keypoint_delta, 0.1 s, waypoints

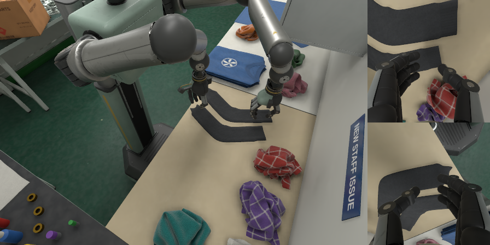R 42 696 617, 1 100 0, -45 1 89, 33, tips 0 -26 145, 23 25 146, 0 25 146, -23 25 146. L 316 698 541, -1 100 1, 96 1 -29, 34, tips 0 27 145, 23 -25 147, 0 -25 147, -23 -25 147. Base. Camera 1592, -4 81 59, 100 4 0

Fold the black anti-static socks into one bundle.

R499510506499500495502500507t500499500i500500500m500500500r500500500 L502510495504500498496500503t500500500i500501500m500501500r500501500 B500500500
